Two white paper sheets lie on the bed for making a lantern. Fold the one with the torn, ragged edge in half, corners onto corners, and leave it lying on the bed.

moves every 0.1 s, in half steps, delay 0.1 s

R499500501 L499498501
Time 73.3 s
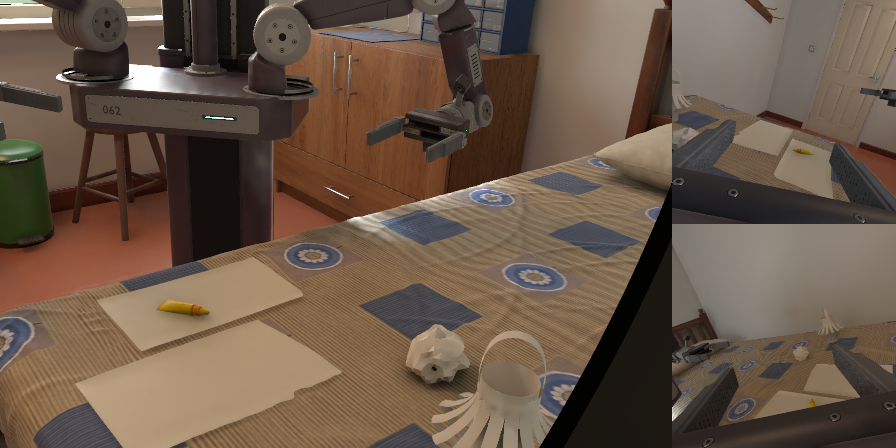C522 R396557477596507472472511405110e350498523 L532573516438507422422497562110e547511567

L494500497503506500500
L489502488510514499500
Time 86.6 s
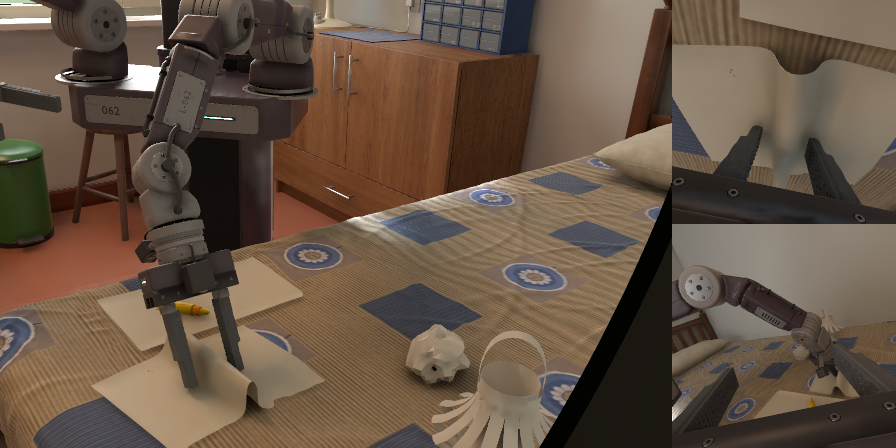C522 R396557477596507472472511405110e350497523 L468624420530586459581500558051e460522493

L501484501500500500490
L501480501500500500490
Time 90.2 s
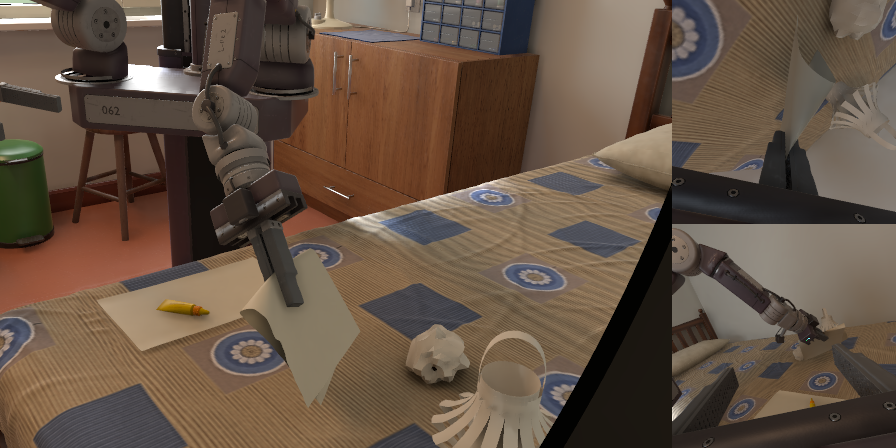C522 R396557477596507472472511405110e350497523 L492596416536566434573436476002e472500499

L477526508
L463532516
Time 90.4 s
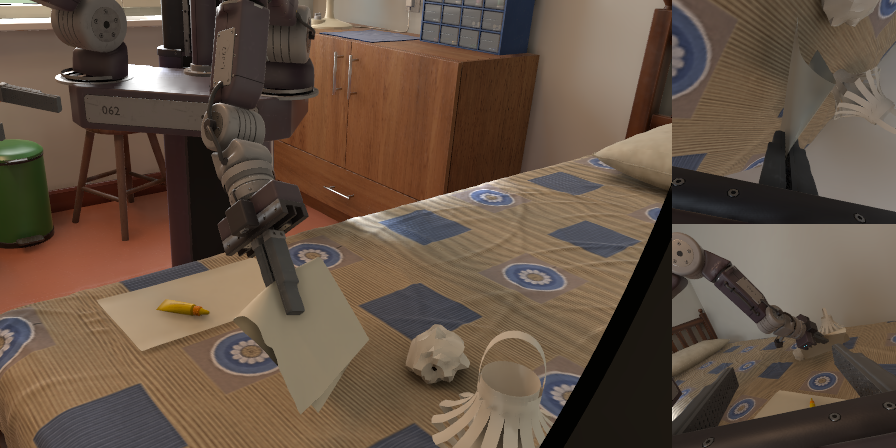C522 R396557477596507472472511405110e350497523 L492598416534562429566431470002e472502498

L453538522
L448542526
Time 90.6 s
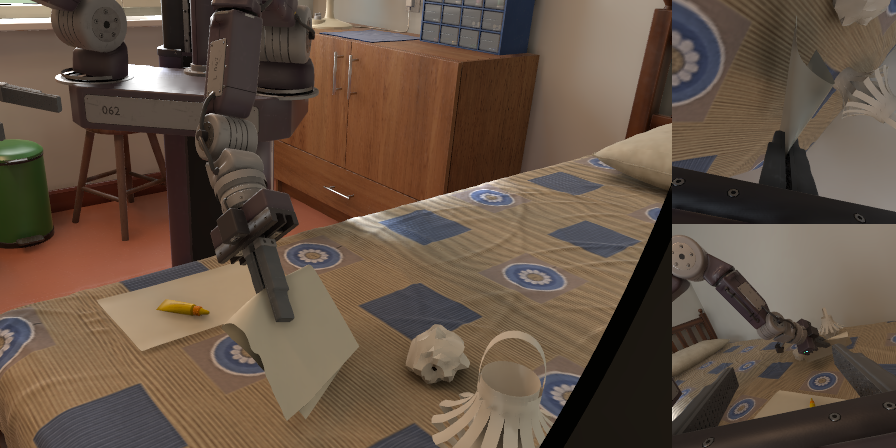C522 R396557477596507472472511405110e350497523 L488602417533562429565430470002e470504497

L450542525
L454542521
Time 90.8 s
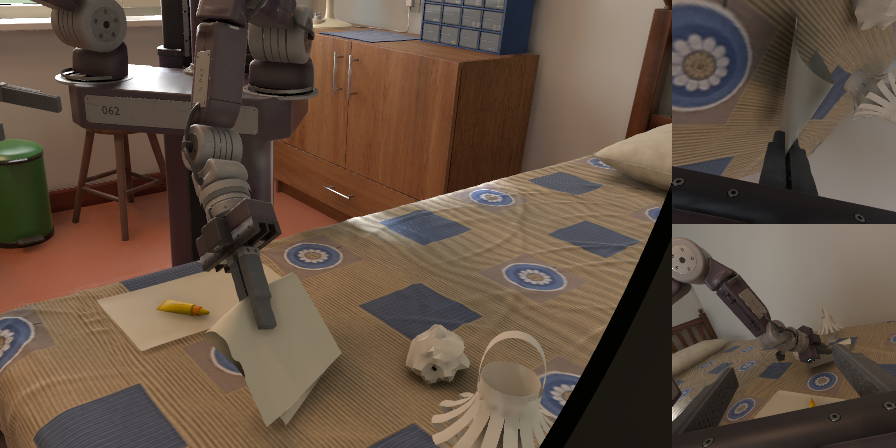C522 R396557477596507472472511405110e350497523 L482606420534562429565430470002e465507497

L460544518
L468540516
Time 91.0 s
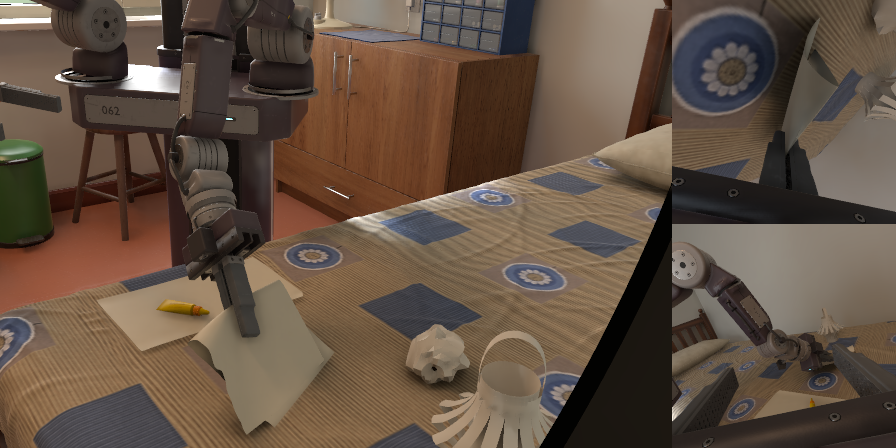C522 R396557477596507472472511405110e350497523 L477611422534562429565430471002e461511496

L478534512
L488522508
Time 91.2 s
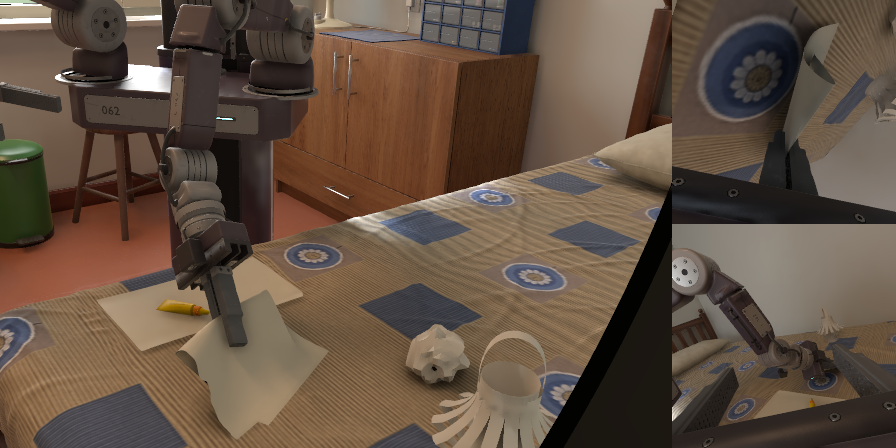C522 R396557477596507472472511405110e350497523 L474616424534562429565430471002e458515496

L493512504500500500522
hold
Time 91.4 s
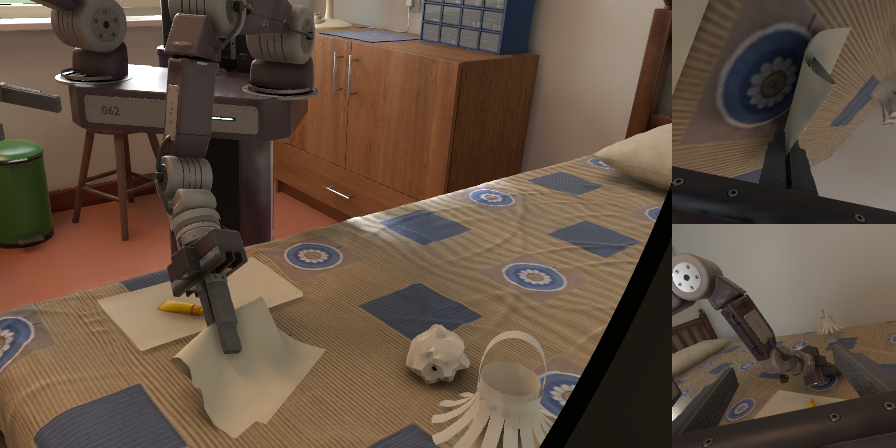C522 R396557477596507472472511405110e350497523 L472619425534562429565430471002e457517496

hold
hold
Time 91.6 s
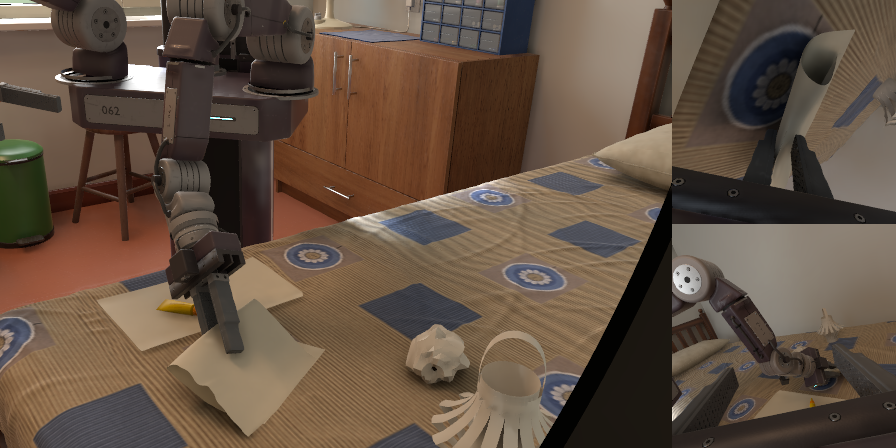C522 R396557477596507472472511405110e350497523 L472619425534562429565430471024e456518496

L500498503
L490498507
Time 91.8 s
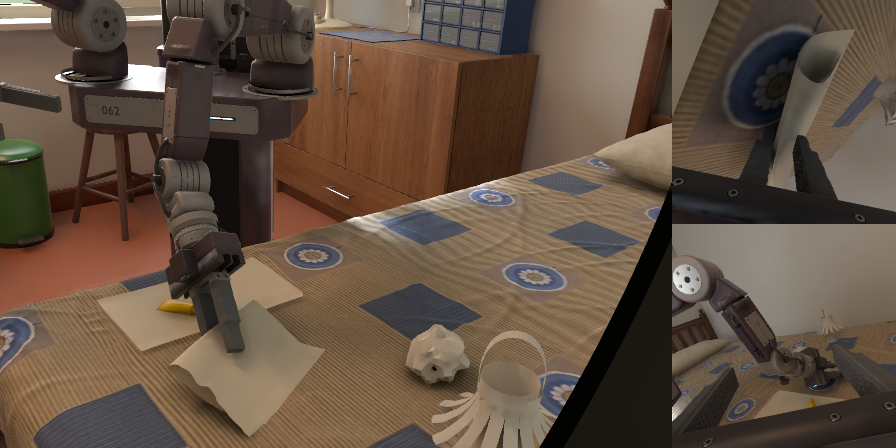C522 R396557477596507472472511405110e350497523 L472619425534562429565430471024e456518496

L476498512
L461496520
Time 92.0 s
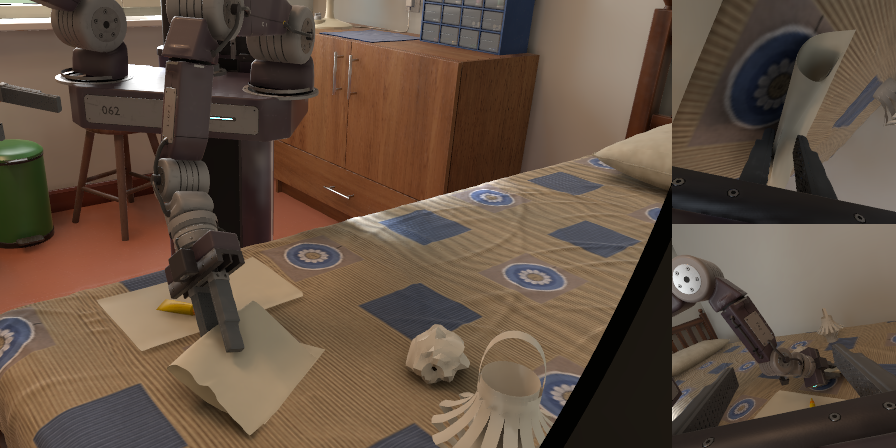C522 R396557477596507472472511405110e350497523 L471619425534562429565430471024e455518496

L453492522
L451486524
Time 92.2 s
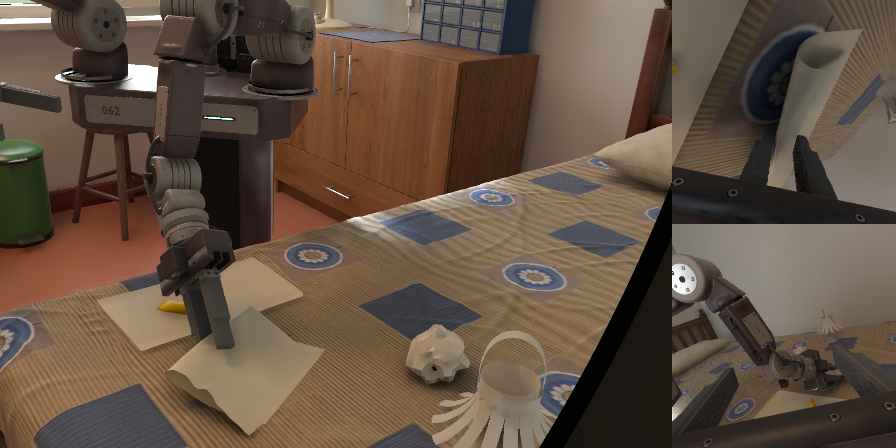C522 R396557477596507472472511405110e350497523 L467619427534562429565430471024e452517497

L458484520500498503500
L474484513497484511500
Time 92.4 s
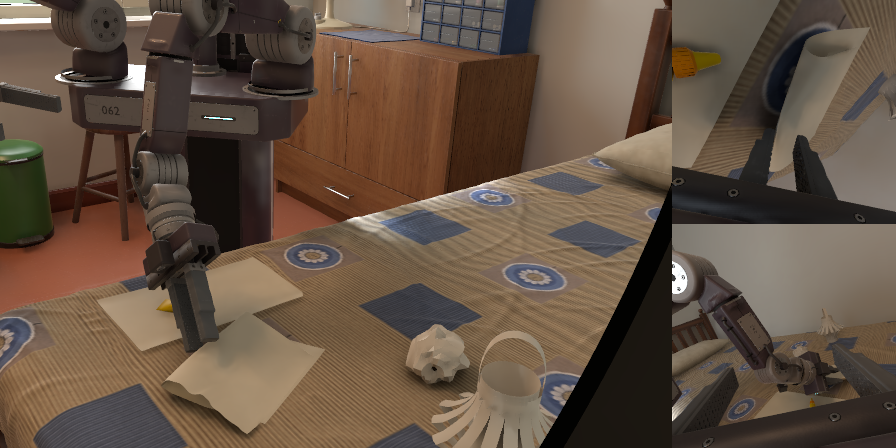C522 R396557477596507472472511405110e350497523 L462618430534562429565430471024e448516499

L488486505495466521503
L496486504495448530500
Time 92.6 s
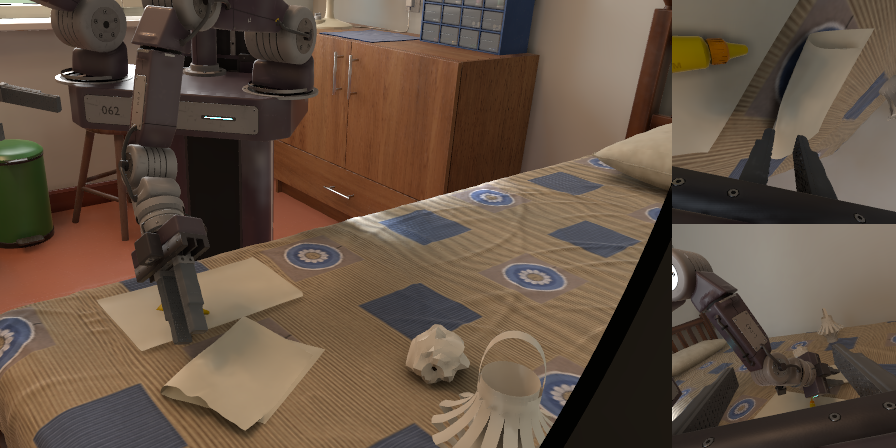C522 R396557477596507472472511405110e350497523 L458616431535562430569432474024e446515501

L496486504493436537505
L496484504492430538500
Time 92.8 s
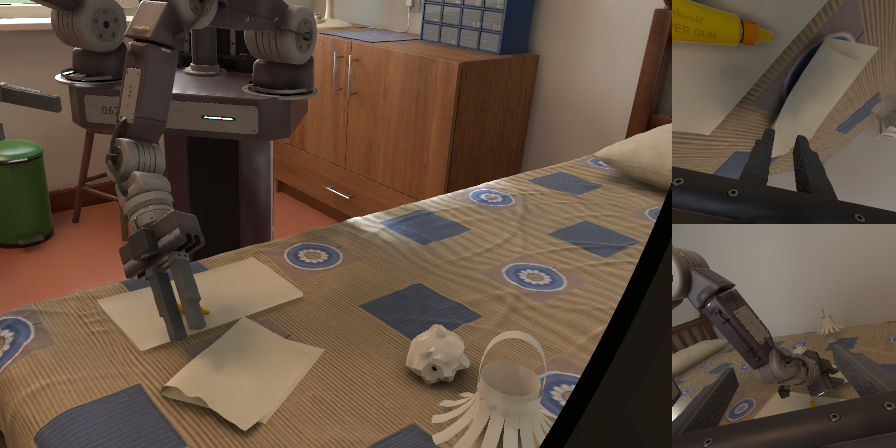C522 R396557477596507472472511405110e350497523 L458615431541565435579439489027e445514502

L497484506492430538500
L498484507493430539500
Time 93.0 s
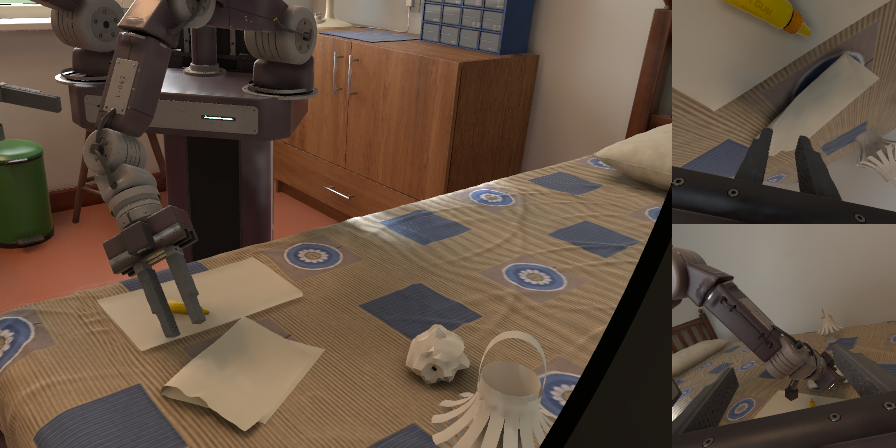C522 R396557477596507472472511405110e350497523 L457613431547569444586451512029e444515502

L498482507493430539505
L501482507492430538500
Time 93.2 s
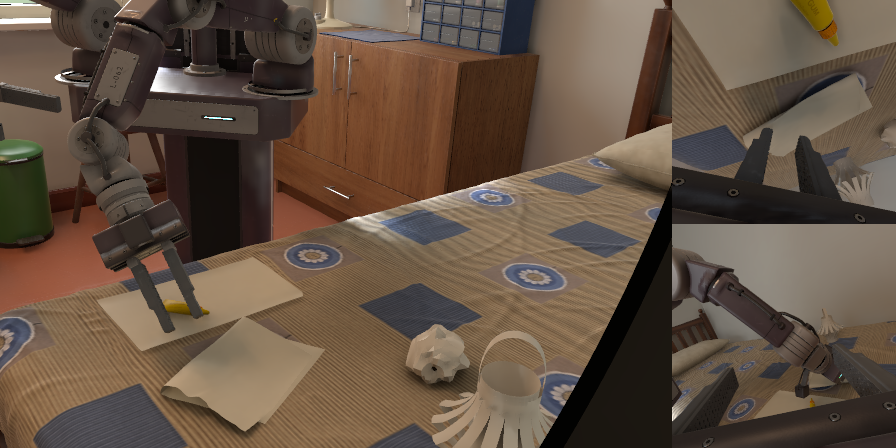C522 R396557477596507472472511405110e350497523 L457612432550574455586464535029e445515501

L505486506492430538503
L513494505492430538500
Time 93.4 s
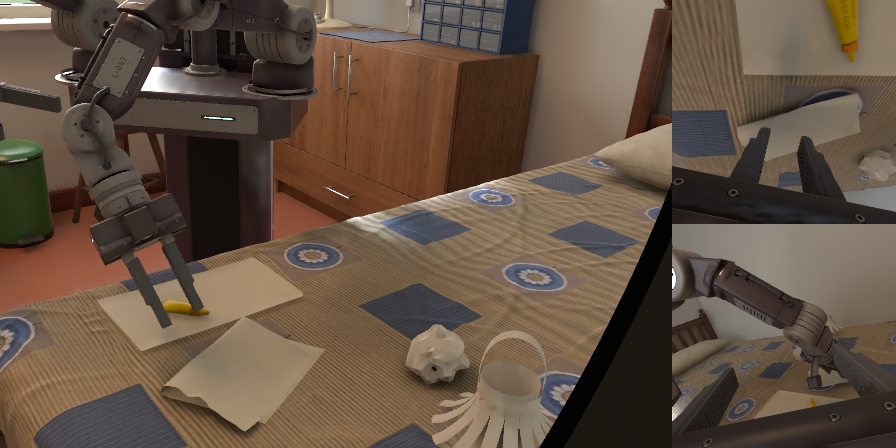C522 R396557477596507472472511405110e350497523 L456610432549580465578477558034e446515500

L515500505492434538500
L514502503495450530500
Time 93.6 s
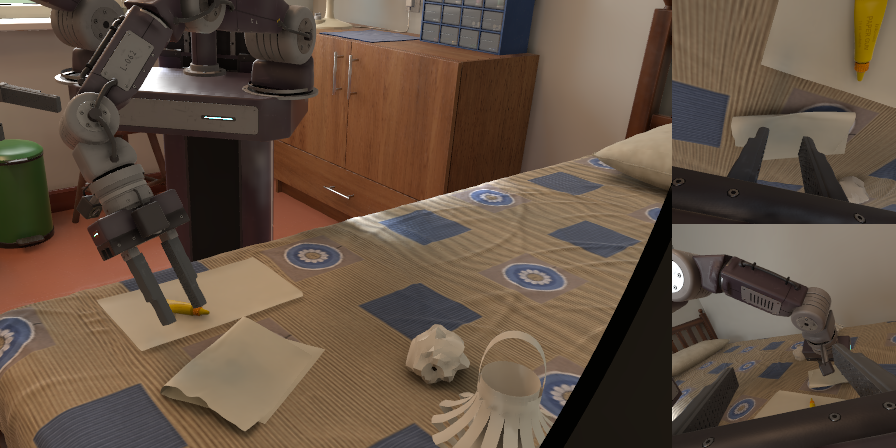C522 R396557477596507472472511405110e350497523 L457609433545586475563489577037e449516499

L508502500495468518500
L504502502497486508500
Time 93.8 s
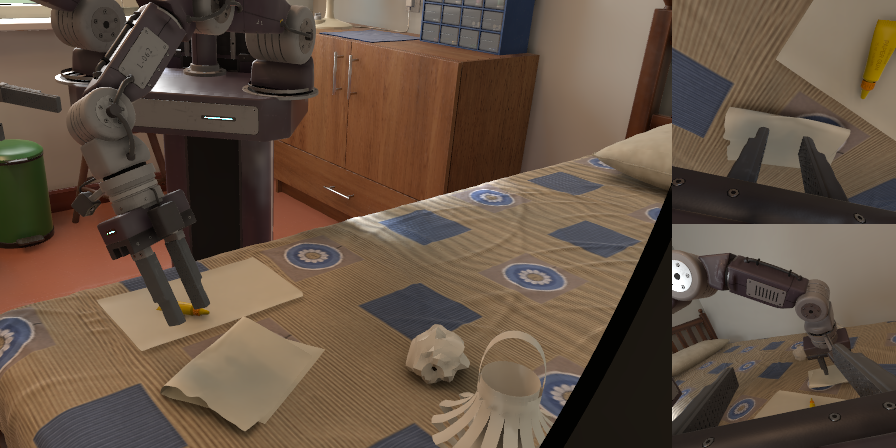C522 R396557477596507472472511405110e350497523 L459609433539590481547498588037e453516497

L503500503500496503500
hold
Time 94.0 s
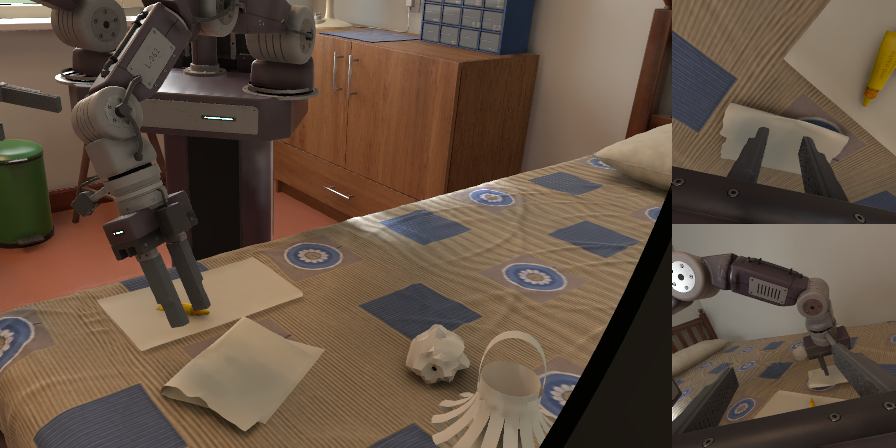C522 R396557477596507472472511405110e350497523 L459610433537591483542500591037e454516497

hold
hold
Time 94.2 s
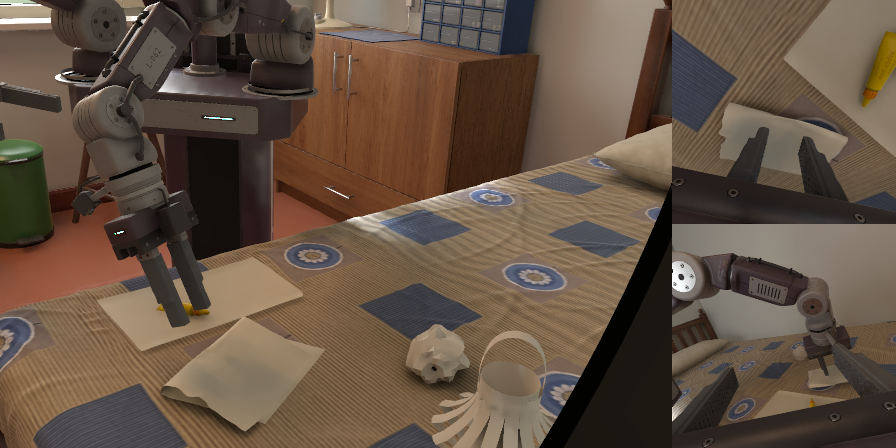C522 R396557477596507472472511405110e350497523 L459610433537591483541500591037e454516497

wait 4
L508508500
L516518496
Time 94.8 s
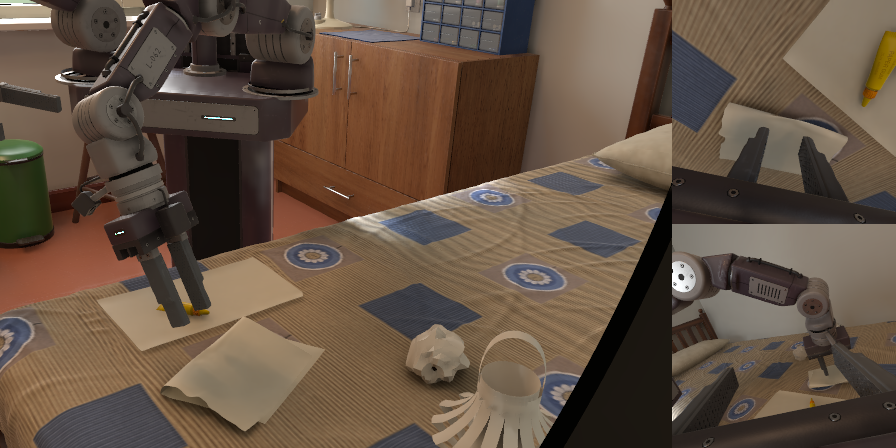C522 R396557477596507472472511405110e350497523 L459610433537591483541500591037e454516497

L524528491
L527534488
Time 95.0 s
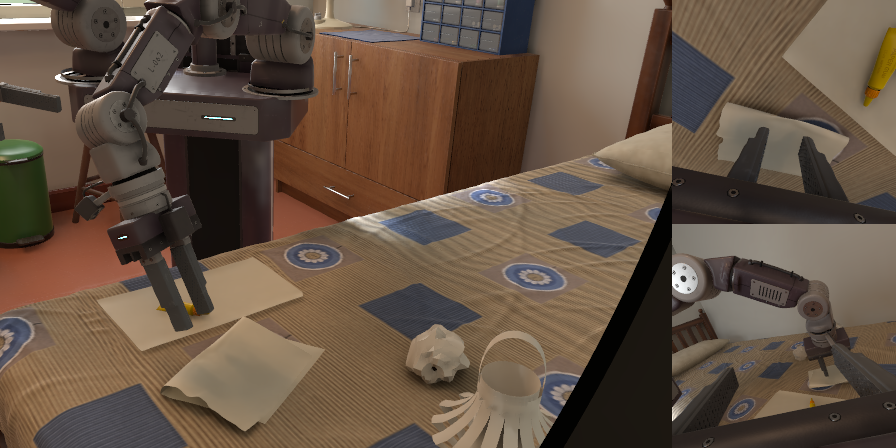C522 R396557477596507472472511405110e350497523 L461612433537591483541500591037e455518496

L519538494
L507536499
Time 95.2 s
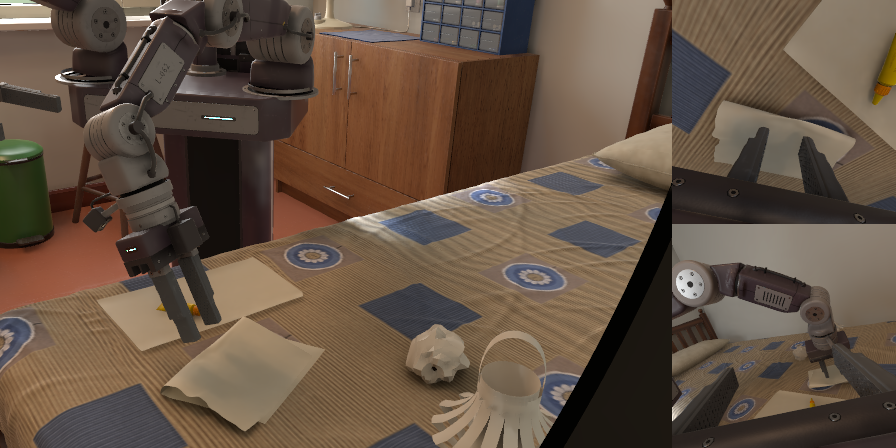C522 R396557477596507472472511405110e350497523 L463614431537591484541500591037e456521495

L501530501
L501524501
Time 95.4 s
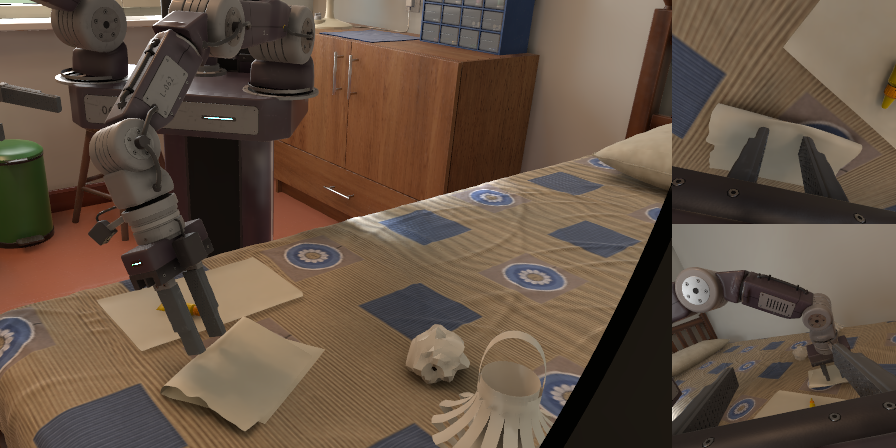C522 R396557477596507472472511405110e350497523 L464619431537591484541500591037e456525494

L501520501
L501514501
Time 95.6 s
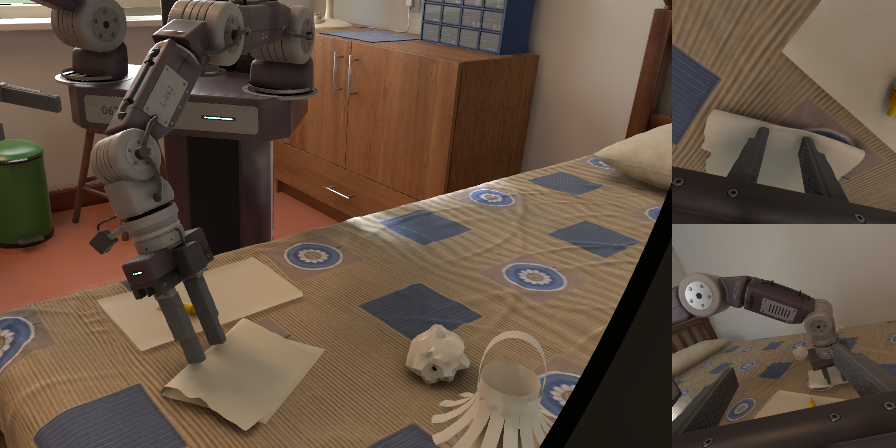C522 R396557477596507472472511405110e350497523 L464622431537591484541500591037e456527494

L501510501
L500504500
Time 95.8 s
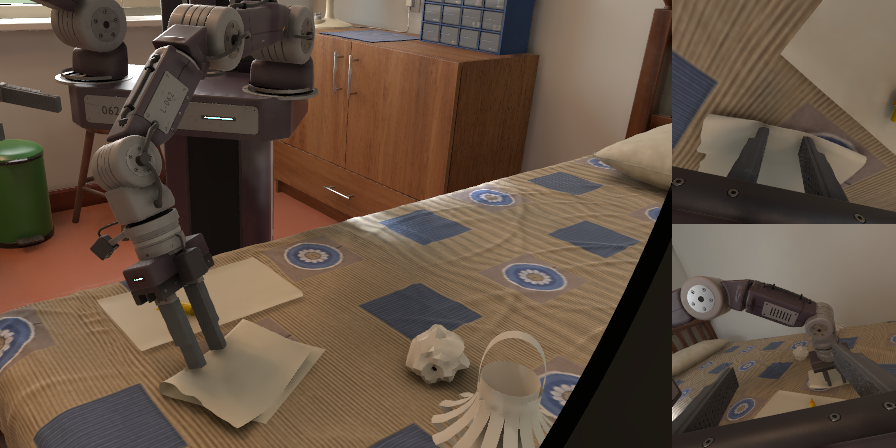C522 R396557477596507472472511405110e350497523 L464624431537591483541500591037e456528494

L501504501
hold
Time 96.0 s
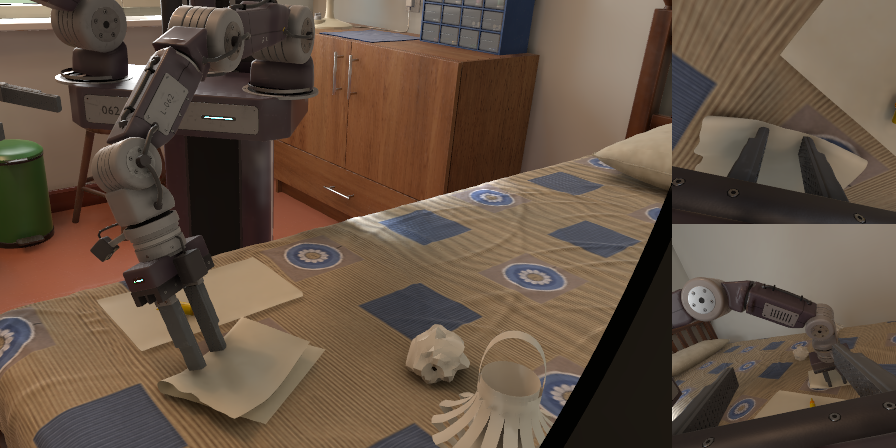C522 R396557477596507472472511405110e350497523 L464624431537591483541500591037e456529494

hold
L501502501
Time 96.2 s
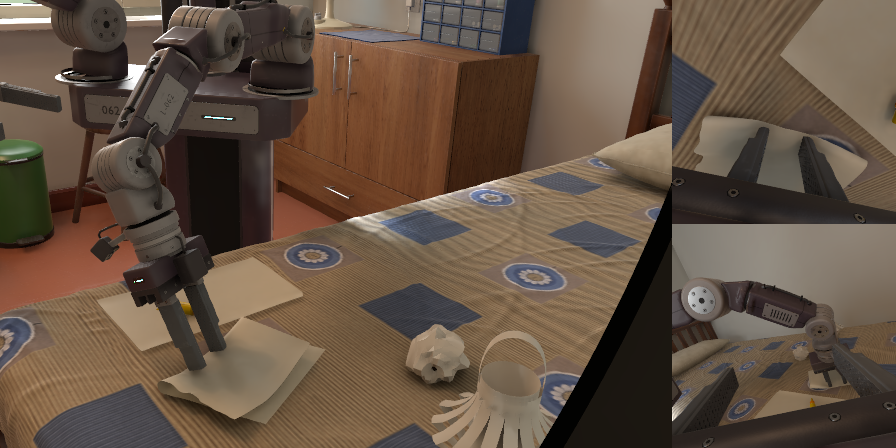C522 R396557477596507472472511405110e350497523 L464624431537591483541500591037e456529494

L501494501
L501486501
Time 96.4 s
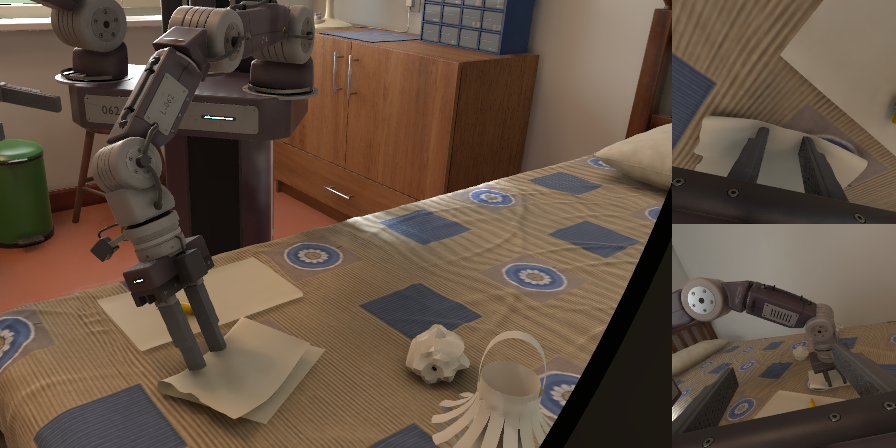C522 R396557477596507472472511405110e350498523 L464624431537591483542500591037e456529494

L501476501
L500470503500500500529
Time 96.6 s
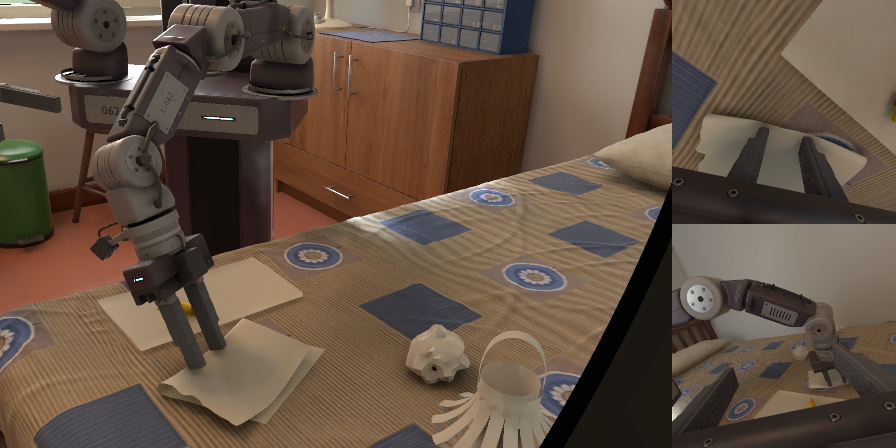C522 R396557477596507472472511405110e350498523 L464623431537591483542500591037e456528494

L500474503
L501484501500500500540
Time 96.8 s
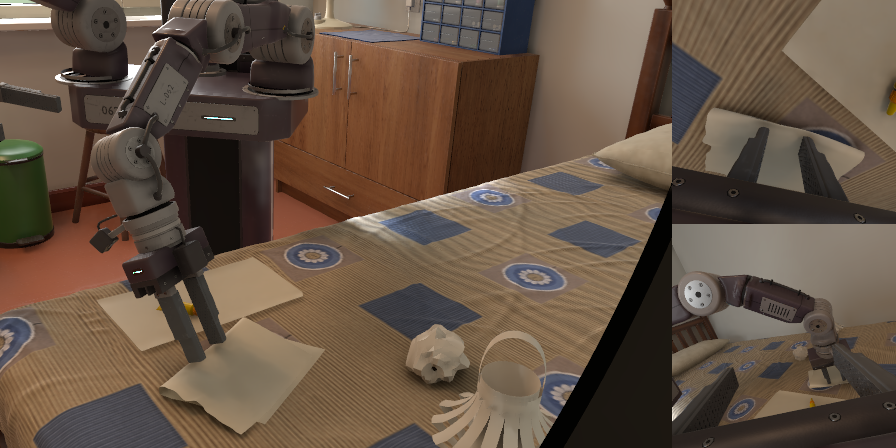C522 R396557477596507472472511405110e350497523 L464620431537591483542500591037e456525494

L501492501500500500540
L501496501500500500533
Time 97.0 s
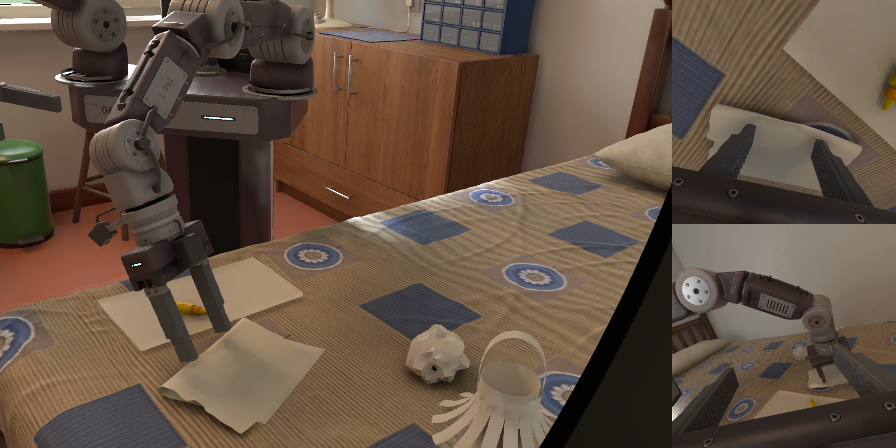C522 R396557477596507472472511405110e350497523 L464619431537591483542500591077e456524494

hold
L501500501
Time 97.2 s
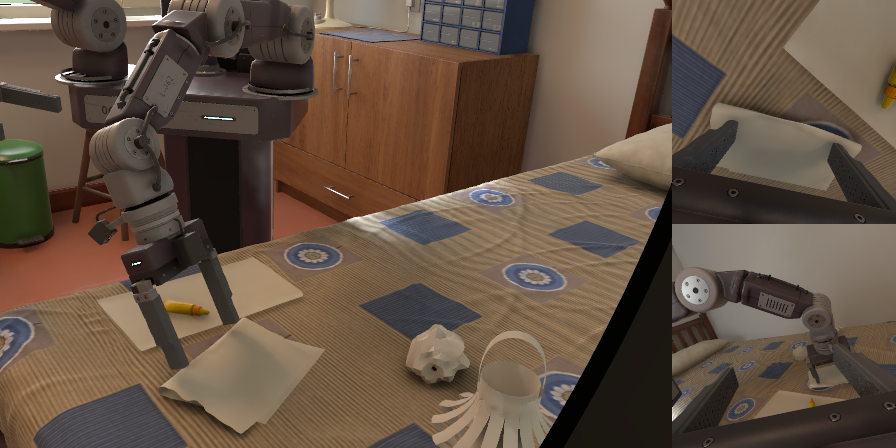C522 R396557477596507472472511405110e350497523 L464618431537591483542500591106e456524494

L501508501
L501516501
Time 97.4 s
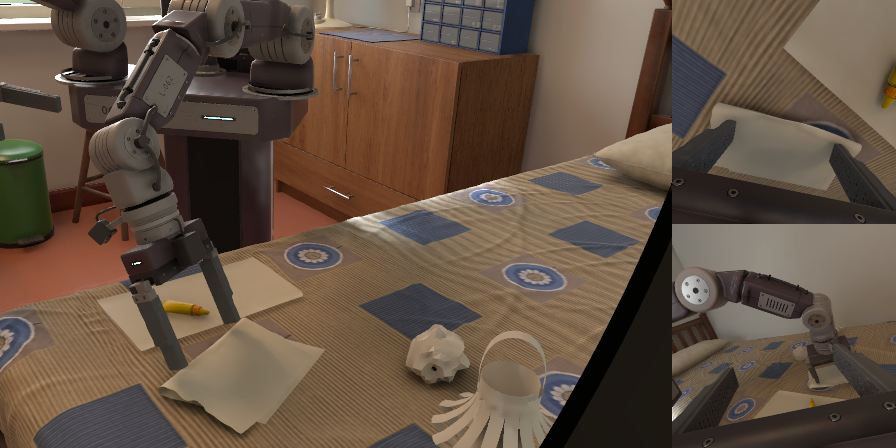C522 R396557477596507472472511405110e350497523 L464618431537591483542500591110e456524494

L501520501
L501520501
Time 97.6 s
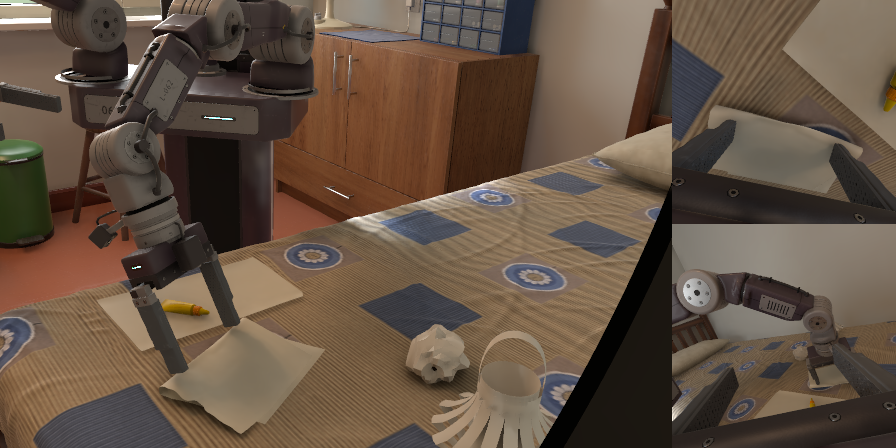C522 R396557477596507472472511405110e350497523 L464620431537591483542500591110e456525494

L501518501
L501512501
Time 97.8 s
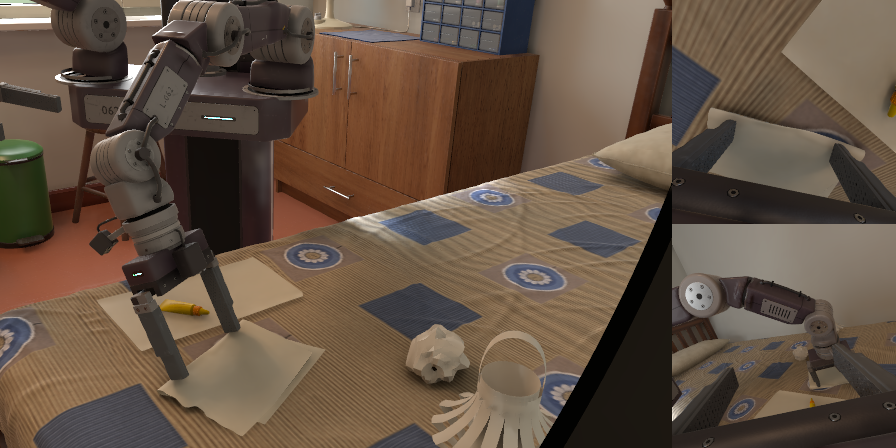C522 R396557477596507472472511405110e350497523 L464623431537591483542500591110e456527494

L501508501
L501504501
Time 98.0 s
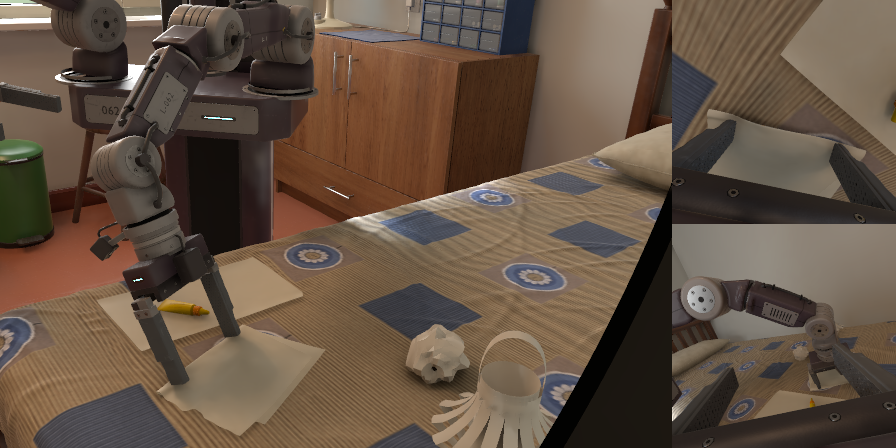C522 R396557477596507472472511405110e350497523 L464624431537591483542500591110e456529494

L501504501
hold
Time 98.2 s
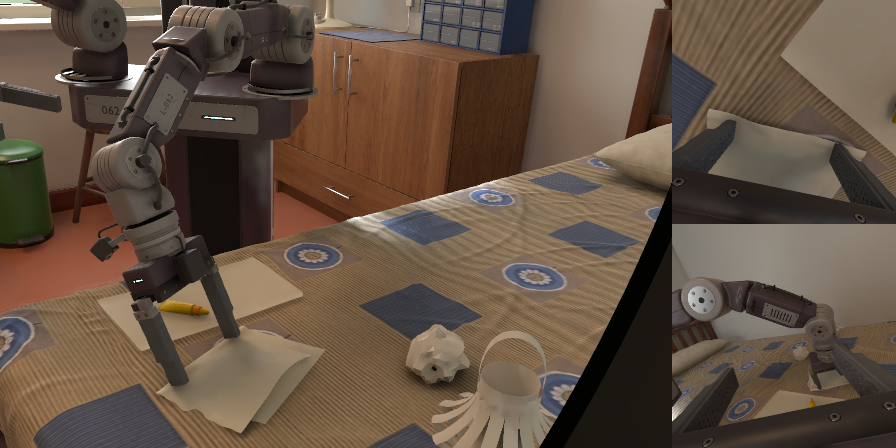C522 R396557477596507472472511405110e350497523 L464624431537591483542500591110e456529494

hold
hold
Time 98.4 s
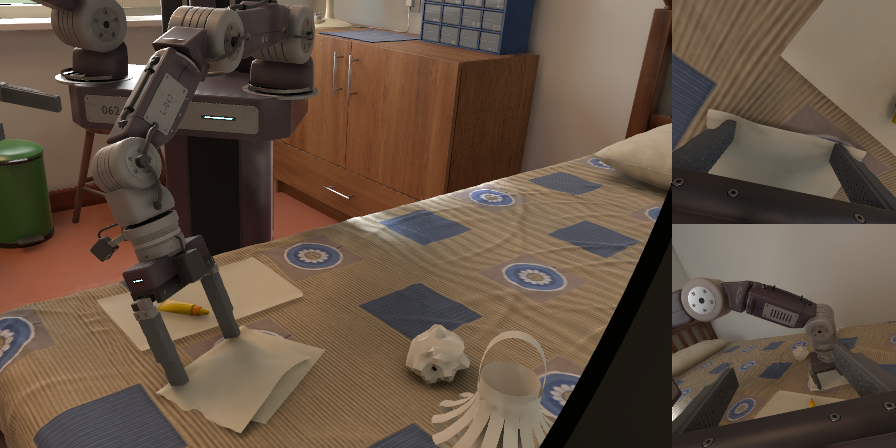C522 R396557477596507472472511405110e350497523 L464624431537591483542500591110e456529494

hold
hold
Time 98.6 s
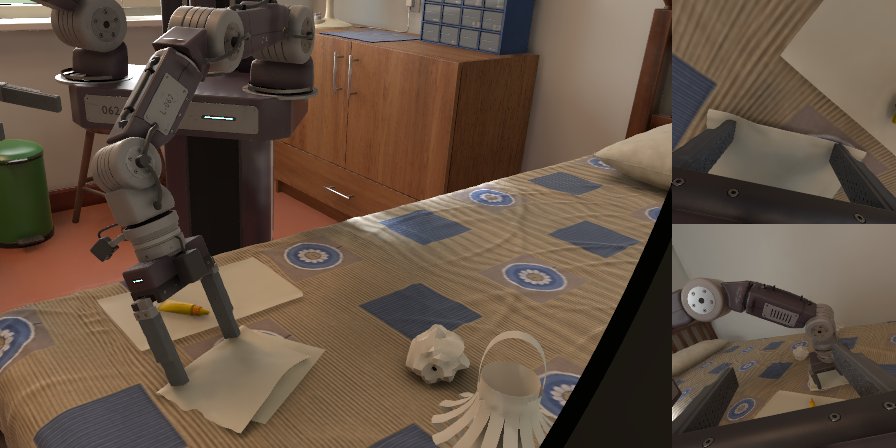C522 R396557477596507472472511405110e350498523 L464624431537591483542500591110e456529494

hold
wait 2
L501490501
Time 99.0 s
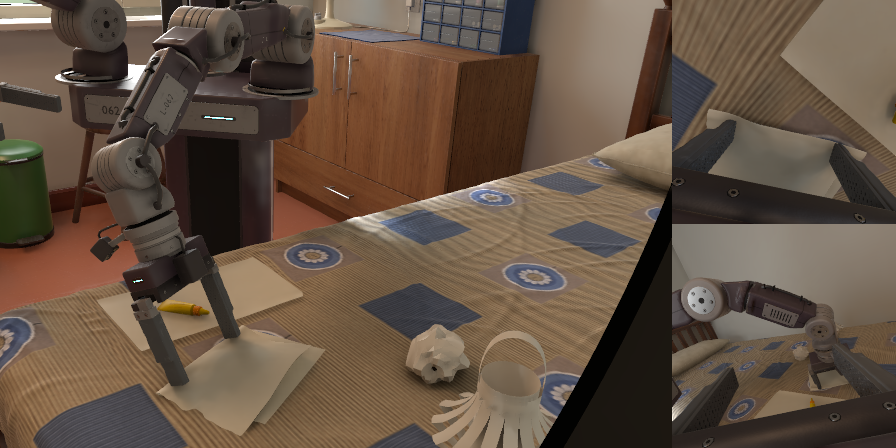C522 R396557477596507472472511405110e350498523 L464624431537591483542500591110e456529494

L501474504
L501444510
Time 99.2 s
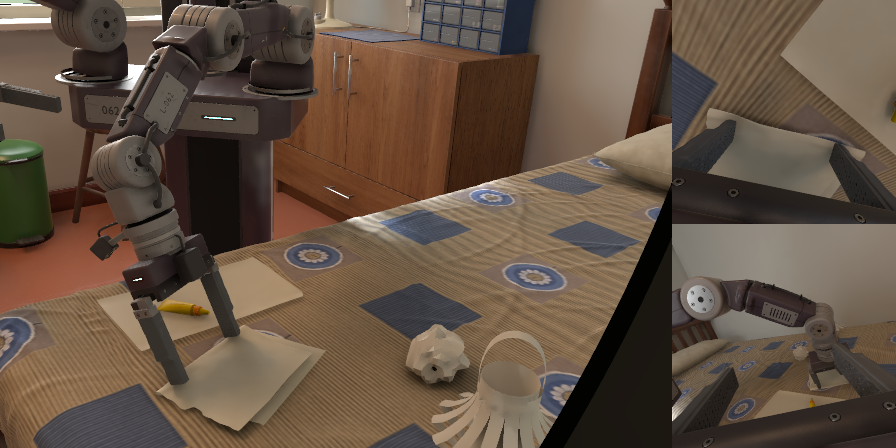C522 R396557477596507472472511405110e350498523 L464623431537591483542500591110e456528494

L502420520
L506410533
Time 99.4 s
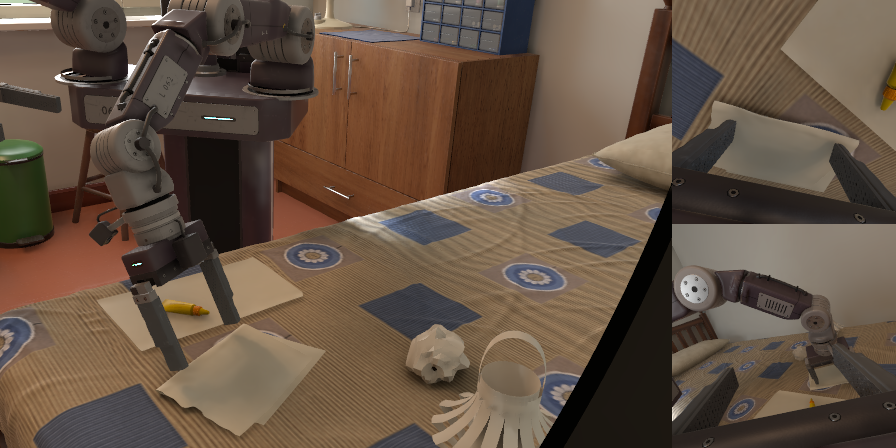C522 R396557477596507472472511405110e350497523 L464617432537591483542500591110e456523495

L507412546
L507418554
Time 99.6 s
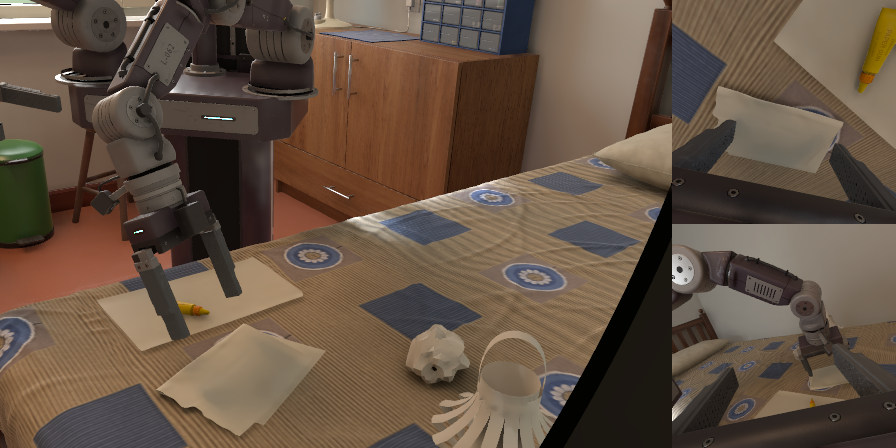C522 R396557477596507472472511405110e350497523 L465607435537591483542500591110e457513497

L508430558
L507450548
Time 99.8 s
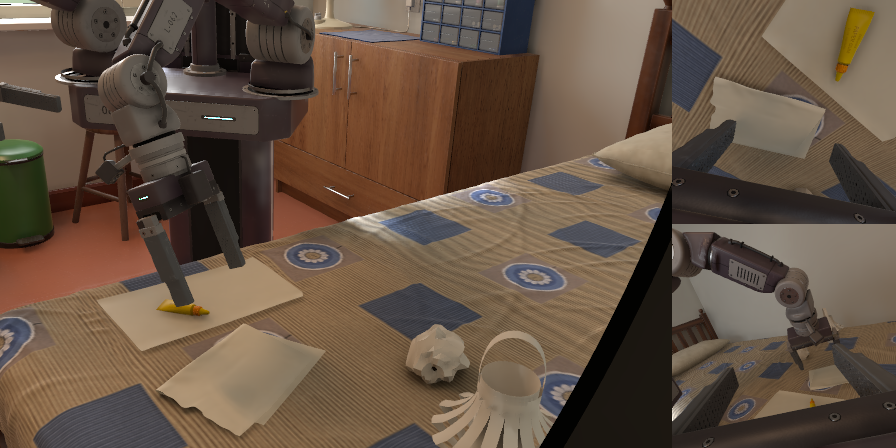C522 R396557477596507472472511405110e350497523 L465599441537591482542501591110e457502501

L504470534
L504486519
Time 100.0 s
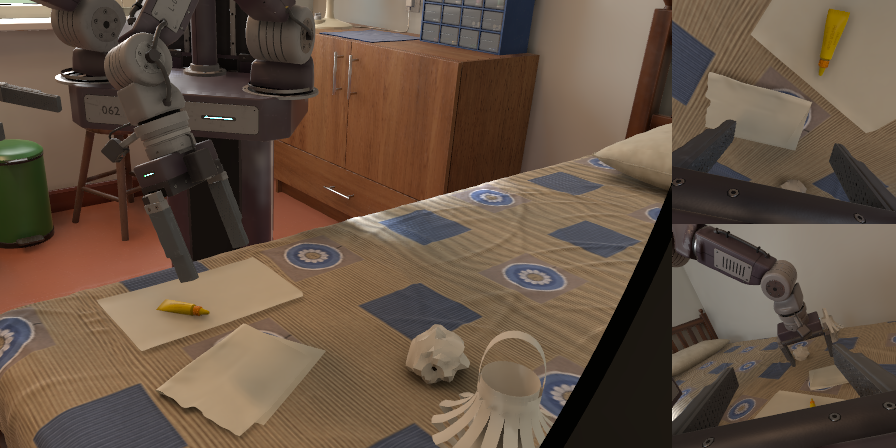C522 R396557477596507472472511405110e350497523 L466595446537591482542501591110e458495505

hold
hold
